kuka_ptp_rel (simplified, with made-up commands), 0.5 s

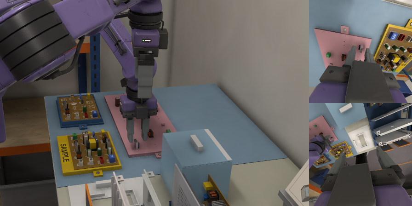R joints 154 54 49 114 90 112 -153, 413 -240 1115, 0 0 -100, -28 -96 0, 94. L joints 116 -1 46 85 -37 -62 -15, 484 -23 850, 0 0 -100, -100 10 0, 30. Torso joints 723. Base. Camera 106 -1045 1484, 35 83 -44, 93 -36 4

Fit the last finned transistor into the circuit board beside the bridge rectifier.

R: PTP_REL {A1 0.03, A2 0.02, A3 0.01, A4 0.05, A5 0.00, A6 0.01, A7 0.03}
L: PTP_REL {A1 -1.96, A2 -1.08, A3 -1.22, A4 -1.13, A5 -1.14, A6 1.83, A7 -0.46}
L: GRIP(8.0)
